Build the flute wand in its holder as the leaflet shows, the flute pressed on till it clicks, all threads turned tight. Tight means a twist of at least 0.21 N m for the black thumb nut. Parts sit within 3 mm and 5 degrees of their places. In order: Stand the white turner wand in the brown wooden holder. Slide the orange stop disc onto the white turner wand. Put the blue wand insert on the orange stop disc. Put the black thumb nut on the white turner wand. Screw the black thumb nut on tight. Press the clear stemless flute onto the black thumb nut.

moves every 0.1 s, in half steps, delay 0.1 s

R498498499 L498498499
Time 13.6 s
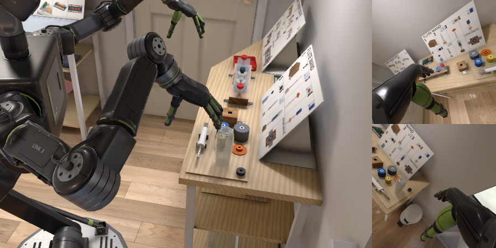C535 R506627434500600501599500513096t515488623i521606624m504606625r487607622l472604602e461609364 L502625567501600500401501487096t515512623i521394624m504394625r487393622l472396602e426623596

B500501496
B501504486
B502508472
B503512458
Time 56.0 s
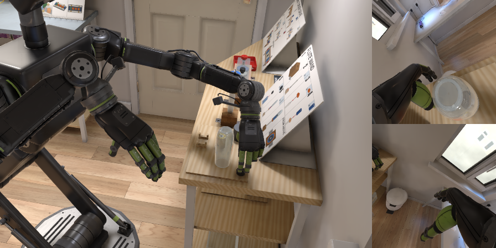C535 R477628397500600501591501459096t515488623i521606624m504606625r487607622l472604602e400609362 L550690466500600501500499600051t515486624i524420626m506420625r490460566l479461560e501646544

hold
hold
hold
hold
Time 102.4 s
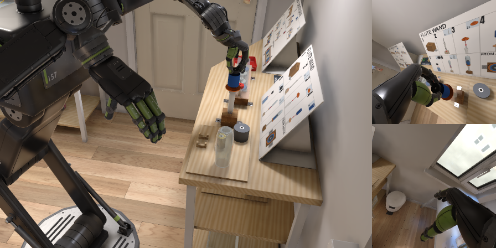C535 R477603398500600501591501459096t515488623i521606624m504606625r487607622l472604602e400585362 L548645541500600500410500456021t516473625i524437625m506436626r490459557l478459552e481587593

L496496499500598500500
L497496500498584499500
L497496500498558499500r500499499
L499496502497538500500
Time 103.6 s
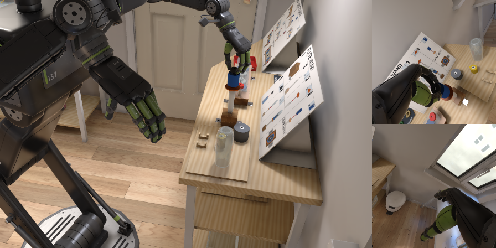C535 R477603398500600501591500459096t515488623i521606624m504606625r487607622l472604602e400585362 L547645541501600500427501568022t516473624i524437625m506436625r490457556l478458551e470596603

L496496502500578500500
L496496502500588500500t499482495m500510496
L497496500500596500500t499480494i499508498m500511496
L498496499498586499500t499478493i499510497m500512495
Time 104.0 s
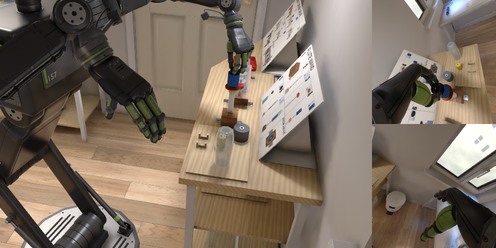C535 R477603398500600501591500459096t515488623i521606624m504606625r487607622l472604602e400585362 L547645542500600500478500598022t516473624i524437625m506436625r490457556l478458551e479594596

L497496497498560499500t499477493
L494496501500544500500i498510497m500513495
L496496502501538498500
L497496500501538498500
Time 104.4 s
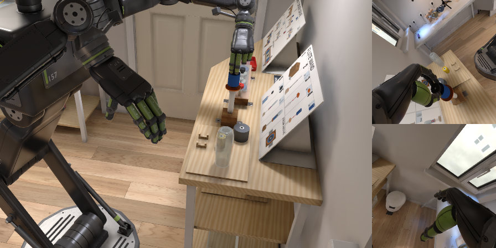C535 R477603398500600501591501459096t515488623i521606624m504606625r487607622l472604602e400585362 L547645542501600499522501598021t515473624i524437625m506436625r490457556l478458551e486593588

L497496500502538501500
L497498500502548501500
L498500499501564498500
L498500499501556498500t502477493
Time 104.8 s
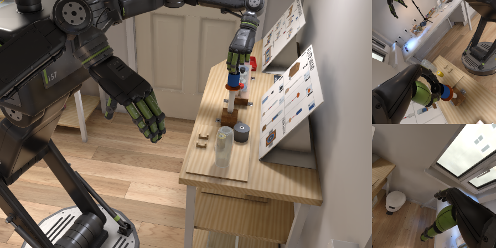C535 R477603398500600501591500459096t515488623i521606624m504606625r487607622l472604602e400585362 L547645542500600499548501588021t514473624i524437625m506435626r490457556l478458551e491593582

L497498500502526501500
hold
L496498502
hold
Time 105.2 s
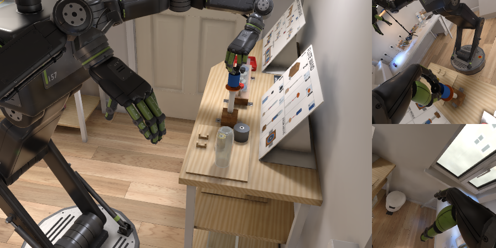C535 R477603398500600501591501459096t515488623i521606624m504606625r487607622l472604602e400585362 L547645542500600499568501573021t515473624i524437625m506435626r490457556l478458551e495594575

hold
hold
L498500499
Lt501480494i499508497m499512495
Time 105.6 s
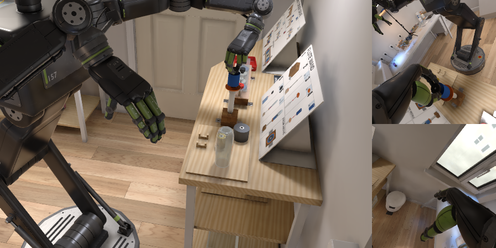C535 R477603398500600501591500459096t515488623i521606624m504606625r487607622l472604602e400585362 L547645542500600499568500574021t515473624i524437625m506436626r490457556l478458551e495594575

Lt500484496i499506498m500510496
Lt501481495i499507498m500511496
Lt501483495i499506498m500510496
Lt500487497i499505499m499507497
L497498500t500496499i500501499m500502499
L497498500500498500500t500501500i500499500m500499500
Lt500503500i500497500m500497500
L497498500500492500500t500505500i500494500m500494500r500500501
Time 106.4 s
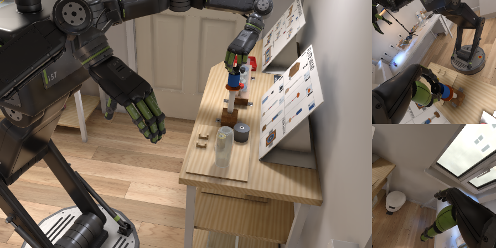C535 R477603398500600501591501459096t515488623i521606624m504606625r487607622l472604602e400585362 L547645542500600499567500574026t515475625i524435625m506434625r490457556l478458551e495594575

L496496499501470498500t500507500i500491500m500492500r500503503l500500503e482494529
L496494499501442498500t500504500i500494500m500494500r500502506l500501504
L496492499498414499500t500501500m500498500r500501504l501503504
L496494499498396499500t500499500r500500503l501502504e429504587
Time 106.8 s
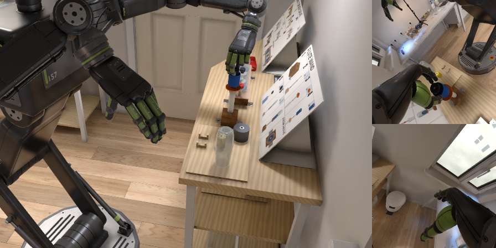C535 R477603398500600501591501459096t515488623i521606624m504606625r487607622l472604602e400585362 L547645542501600501542499591039t515481625i524428625m506426625r490460560l478459554e491593581

L496494499498392499500r500500502l500500503
L497494495498394499500r500500502l500500503
L498496493498404499500r500500502
L499496494498410499500r500500502
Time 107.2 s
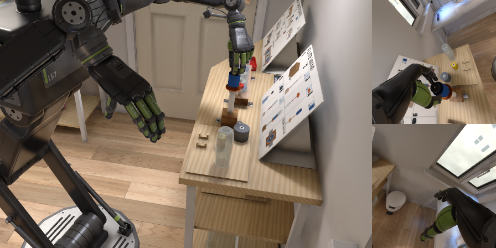C535 R477603398500600501591500459096t515488623i521606624m504606625r487607622l472604602e400585362 L547645542500600501459500591037t515480625i524428625m506427625r490460563l478461559e474595600

L498496496498414499500r500500502
L498496496498418499500r500500502
L498496496498418499500
L500496497500416500500
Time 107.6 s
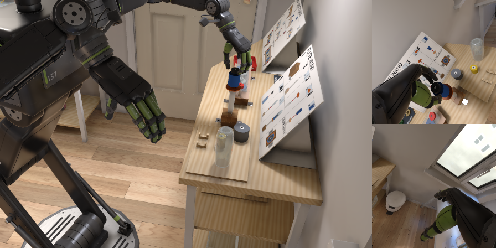C535 R477603398500600501591501459096t515488623i521606624m504606625r487607622l472604602e400585362 L547644541500600500413500550037t515480625i524428625m506427625r490460566l478461559e469597604

L500498497500412500500e520482482
L501498498500408500500
L501496498500400500500
L500500500502390501500
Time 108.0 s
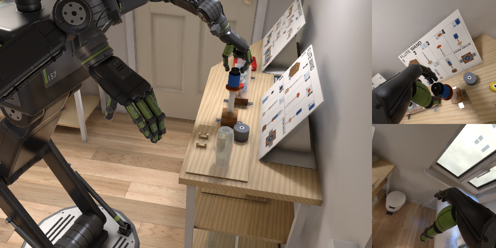C535 R477603398500600501591500459096t515488623i521606624m504606625r487607622l472604602e400585362 L547644541500600499401500485037t515480625i524428625m506427625r490460566l478461559e476593599

L500498500502386501500
L500496500502386501500e571472416
L499498502502386501500
L497496503502384501500
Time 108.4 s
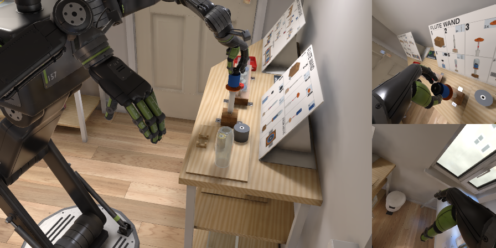C535 R477603398500600501591501459096t515488623i521606624m504606625r487607622l472604602e400585362 L548644541501600499446499416037t515480625i524428625m506427625r490460566l478461559e490588583

L497498503502384501500e549480411
L497498503500386503500e541472412
L497498503500386503500e532474417
L496500502500388500500
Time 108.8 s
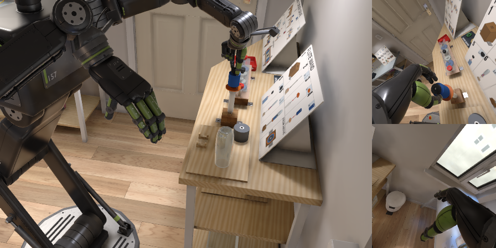C535 R477603398500600501591500459096t515488623i521606624m504606625r487607622l472604602e400585362 L548645542501600499517499401037t515480625i524428625m506427625r490460566l478461559e497585570

L496498502500400500500e520504444
L495502503499416502500e514502455
L497498500500450500500
L497498500500482500500
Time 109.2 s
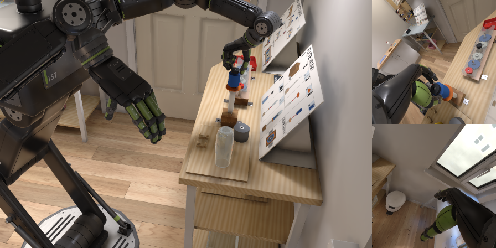C535 R477603398500600501591501459096t515488623i521606624m504606625r487607622l472604602e400585362 L548645542500600499577499436037t515480625i524428625m506427625r490460566l478461559e501584557

hold
hold
hold
Lt500495500i500504500m500505500
hold
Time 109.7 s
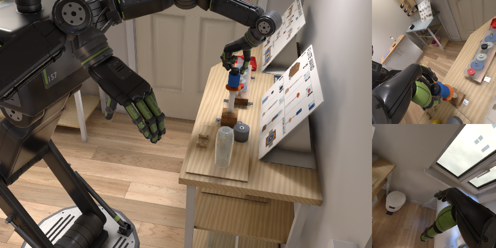C535 R477603398500600501591500459096t515488623i521606624m504606625r487607622l472604602e400585362 L548645542500600499578499437035t515479625i524428625m506428626r490460566l478461559e501584557

Lt500495500i500504500m500505500
Lt500495500i500504500m500505500
Lt500495500i500504500m500505500
Lt500501500i500505500m500501500
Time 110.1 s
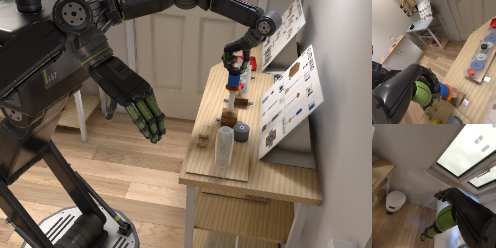C535 R477603398500600501591501459096t515488623i521606624m504606625r487607622l472604602e400585362 L548645542500600499578499437025t515474625i524434625m506433626r490460566l478461559e501584557

Li500505500m500500499
Lt500500499i500505500
Lt500493499i499502500m500503499
Lt502479494i498507497m500509497r500500498l501500499
